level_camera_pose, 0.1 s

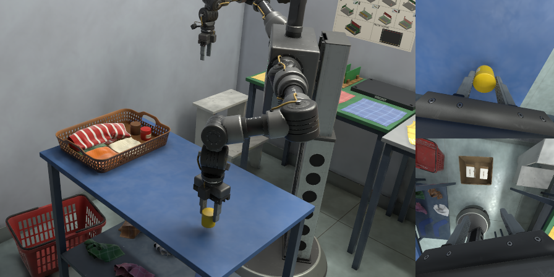R 39 735 2293, 0 100 0, 39 0 92, 68. L 65 882 1178, 0 100 0, 73 0 -69, 44. Base. Camera 947, 3 47 88, 100 -7 0
R510684823500600500539500592068 L516721544500600500573500431044 B500500500

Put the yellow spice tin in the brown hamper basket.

L509720553500600500573500431038
